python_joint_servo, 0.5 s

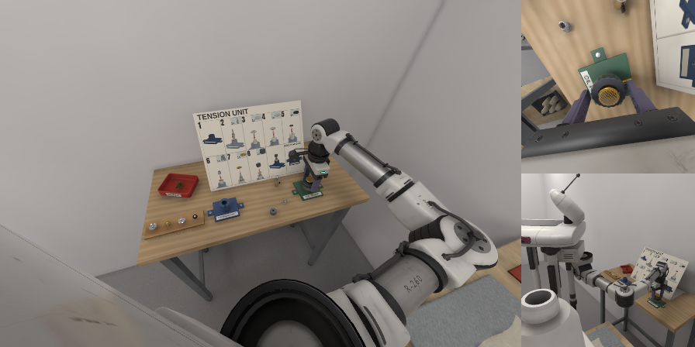R joints 50 87 -83 103 89 -98 111, 741 14 50, 0 0 -100, 85 53 0, 66. Torso joints 640. Base. Head 21 45. Camera 246 29 554, 66 25 -71, 36 -93 0
arm.servo_j([0.867, 1.518, -1.444, 1.806, 1.545, -1.706, 1.943])
arm.gripper.move(0.066)
torso.move(0.640)
base.move(0.000, 0.000, 0.000)
head.move(0.369, 0.789)

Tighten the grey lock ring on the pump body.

arm.servo_j([0.867, 1.520, -1.452, 1.804, 1.548, -1.698, 0.841])
torso.move(0.642)
